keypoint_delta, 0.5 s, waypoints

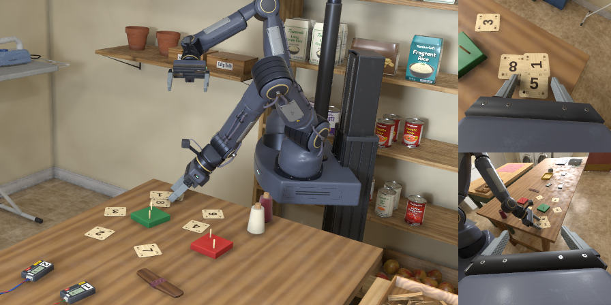R -110 450 1906, 1 46 -89, -100 5 2, 110. L -121 723 1642, -65 76 1, 2 0 100, 71. Camera 738, 2 33 94, 100 -7 0

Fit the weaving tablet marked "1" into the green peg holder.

R500500500500500500500500500 L500502500500499494501499506
